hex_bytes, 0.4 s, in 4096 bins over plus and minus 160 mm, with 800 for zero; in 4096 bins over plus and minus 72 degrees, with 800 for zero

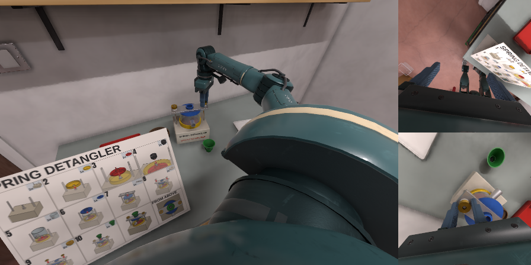R 24 371 638, -1 100 0, -40 0 -92, 30. L -482 162 9, 0 100 0, 63 0 78, 110. Base. Head -51 41. Camera 552, 0 66 75, 100 0 0

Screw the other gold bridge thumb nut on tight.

8007F97FB7FF7FB365A27800800800800800800000800800800800800
